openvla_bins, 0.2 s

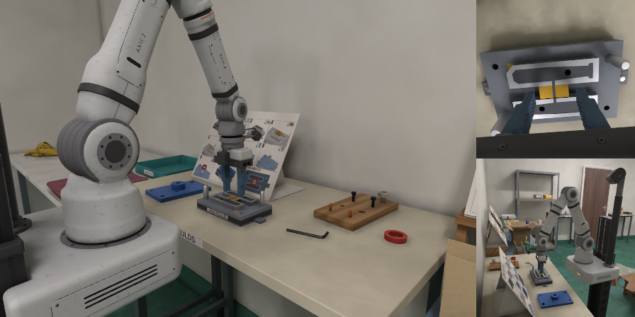R -12 87 910, 3 98 21, 68 14 -72, 50. Camera 344, -2 -98 -21

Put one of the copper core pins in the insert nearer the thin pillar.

151 113 117 126 128 129 107
